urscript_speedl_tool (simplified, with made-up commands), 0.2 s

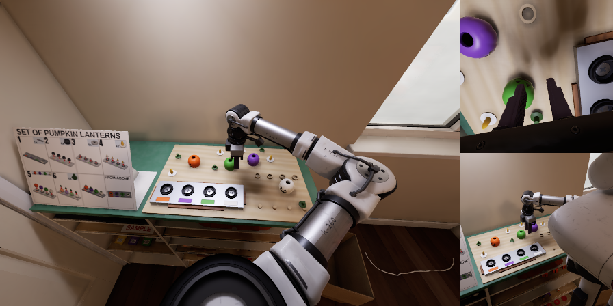R 29 485 460, 1 100 0, -6 0 -100, 30. Base. Camera 1450, 0 68 73, 100 0 0

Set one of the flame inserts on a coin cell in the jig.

speedl(in_tool([0.024, -0.126, 0.001, -0.03, 0.01, -0.70]), a=5)
rq_move(186)
set_base([0.000, 0.000, 0.00])
